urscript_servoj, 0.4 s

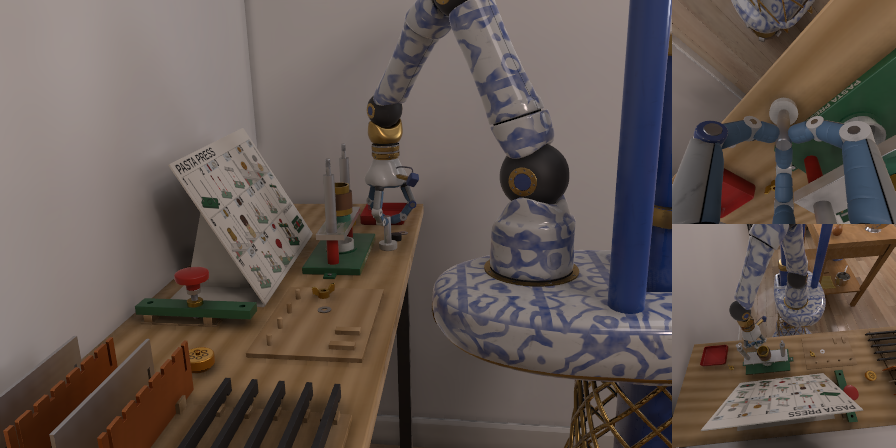R joints 28 19 -19 121 9 40 -65, 334 -263 858, 1 -1 -100, 97 22 1, 11, tips 0 -14 132, 12 7 132, -11 6 131. Torso joints 461. Base. Camera 207 1108 1273, 17 -94 -29, -99 -16 -5
servoj([0.4802, 0.3283, -0.3246, 2.1179, 0.1611, 0.7062, -1.1364])
rq_move(235)
set_thumb([0.000, -0.014, 0.132])
set_index([0.012, 0.007, 0.132])
set_middle([-0.011, 0.006, 0.131])
set_torso([0.461])
set_base([0.000, 0.000, 0.0000])

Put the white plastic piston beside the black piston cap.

servoj([0.4816, 0.3318, -0.3230, 2.1199, 0.1625, 0.7016, -1.1389])
rq_move(223)
set_thumb([0.000, -0.017, 0.132])
set_index([0.014, 0.008, 0.132])
set_middle([-0.014, 0.008, 0.132])
set_base([0.000, 0.000, -0.0001])
